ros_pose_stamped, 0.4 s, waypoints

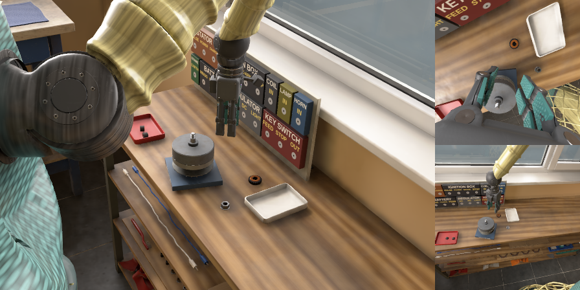R 635 -449 177, 0 1 -100, -99 17 0, 48. Base. Camera -564 -397 898, 84 -2 -55, -1 -100 2
pose: {position: {x: 0.6349, y: -0.4486, z: 0.1771}, orientation: {x: -0.645, y: 0.765, z: 0.004, w: 0.001}}
gripper: {position: 0.0483}
base: {forward: 0.0000, left: 0.0000, turn_left: 0.000}

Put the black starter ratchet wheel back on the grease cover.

pose: {position: {x: 0.6243, y: -0.5072, z: 0.1373}, orientation: {x: -0.693, y: 0.720, z: 0.002, w: 0.001}}
